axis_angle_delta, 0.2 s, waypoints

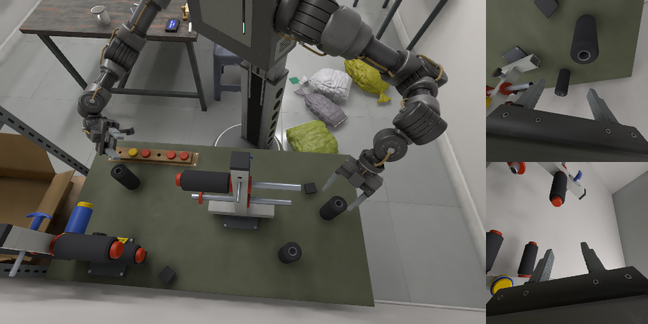R 622 -8 293, 4 92 39, -73 -24 64, 52. L 290 587 205, 56 -5 -83, 6 100 -2, 81. Base. Camera 651 505 884, -35 -29 -89, -64 77 0

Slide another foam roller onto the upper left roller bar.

right position: 0.0 0.0 0.0
left position: -1.5 1.8 -3.7; rotation: 0.07 -0.05 1.00 7.7
base: 0.0 0.0 0.0
